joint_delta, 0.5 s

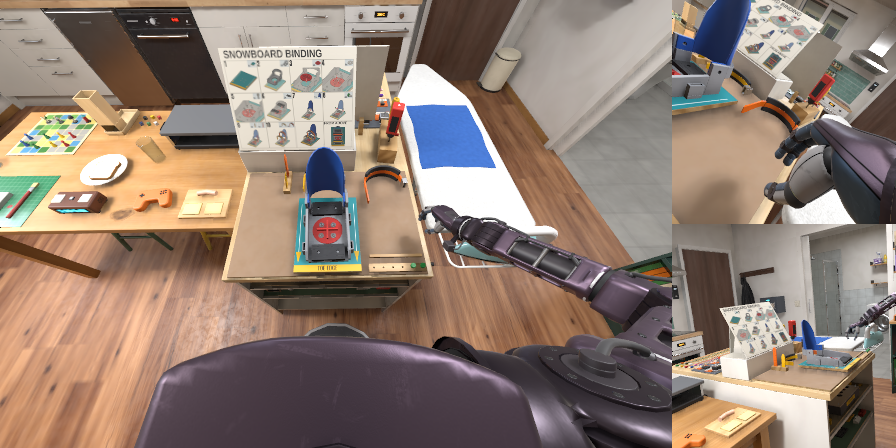R joints 33 68 -71 98 28 -10 52, 468 -263 99, 17 24 -96, 94 26 23, 28, tips 12 19 105, 20 59 105, 5 60 105, -8 34 55, -18 33 49. Torso joints 851. Base. Head 2 60. Camera 117 -2 695, 50 2 -87, 3 -100 0

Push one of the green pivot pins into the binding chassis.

R264486670719286154661499t500500500i500500500r500500500l501500500 B500500500 E500500
